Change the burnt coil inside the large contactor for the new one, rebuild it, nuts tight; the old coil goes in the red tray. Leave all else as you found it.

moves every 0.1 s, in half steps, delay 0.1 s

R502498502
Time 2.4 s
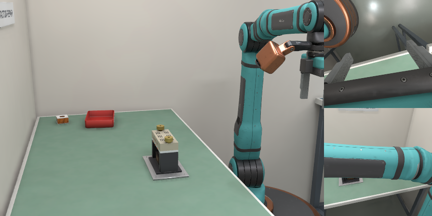C515 R605565509500600500514500401110

E505509
E517532
E535565
E553599
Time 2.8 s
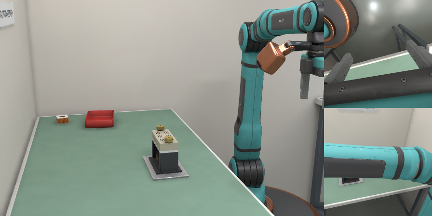C515 R605565509500600500514500401110

E567625
E575640
E575641
E568627
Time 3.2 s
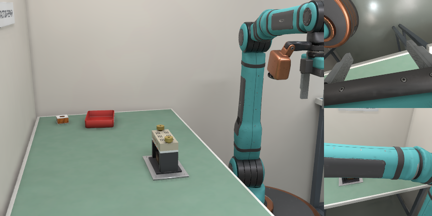C515 R605565509500600500514500401110

E554601
E535564
hold
hold
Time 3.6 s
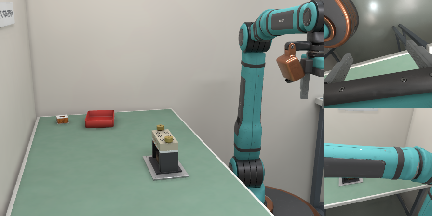C515 R605565509500600500514500401110

hold
hold
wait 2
R480498511500506500460
R455498520500512500460
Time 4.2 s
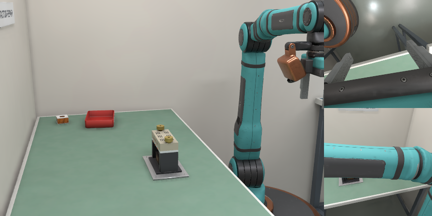C515 R605565509500600500513500401110

R421496534500526500460
R397496543498536500500
R380496549500546502500
R373498551500550502460
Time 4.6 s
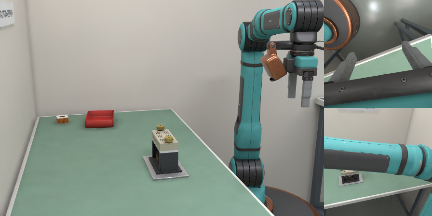C515 R590565515501600500496500400072

R372498551500552502474
R371498553500552502500
R371498552500552502500
R371498552501554502500
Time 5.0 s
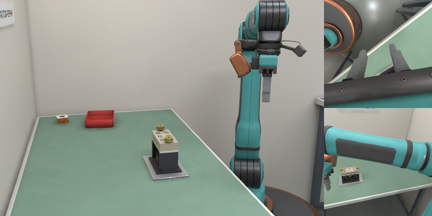C515 R570565522501600500468500405046

R372498552501554502500
R370498553501554502500
R369498552501552502500
R370498552501552502500
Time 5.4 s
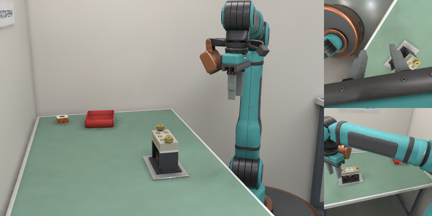C515 R549565530501600500442500419046

R370496552501554502500
R372496552500554503500
R370498553500554503500
R370498553500554503500
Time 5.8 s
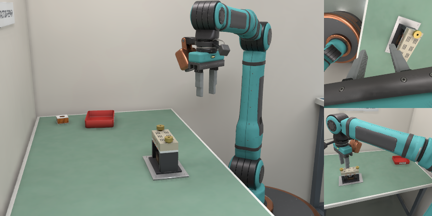C515 R528565538501600500421500439046

R370502552502554501500
R372508550502552501500
R380528548502552501500
R392554543499550502500
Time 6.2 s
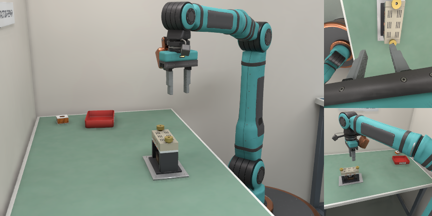C515 R505567547501600500405501468046

R419584534499544502500
R443604523499536502500
R470602514
R486584508
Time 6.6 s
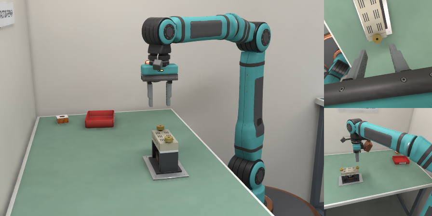C515 R496581550500600500401500485046

R497552506
R500526502500502500500
R502508502
hold
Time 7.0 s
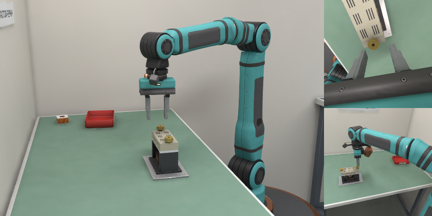C515 R496588550500600500401500487046

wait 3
R502496502
R501494504
R503494504
hold
hold
